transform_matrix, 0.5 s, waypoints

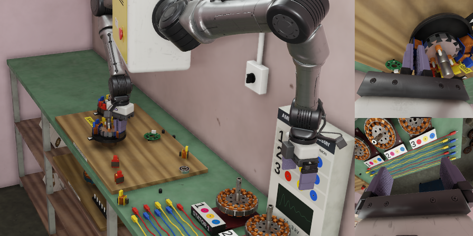R 301 -446 1135, 0 0 -100, 0 -100 0, 94. L -28 377 906, 0 0 -100, -69 73 0, 7. Base. Camera -350 -1648 1893, 24 88 -42, 97 -24 4
right matrix: 1.000 0.000 0.000 0.301 0.000 -1.000 0.001 -0.446 0.000 -0.001 -1.000 1.135; gripper: 0.094
left matrix: -0.726 -0.688 0.003 -0.028 -0.688 0.726 -0.004 0.377 0.001 -0.004 -1.000 0.906; gripper: 0.007
base: 0.000 0.000 0.000

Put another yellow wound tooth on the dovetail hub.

right matrix: 1.000 0.000 0.000 0.301 0.000 -1.000 0.001 -0.447 0.000 -0.001 -1.000 1.135
left matrix: -0.726 -0.688 0.001 -0.028 -0.688 0.726 -0.004 0.377 0.002 -0.004 -1.000 0.907; gripper: 0.022
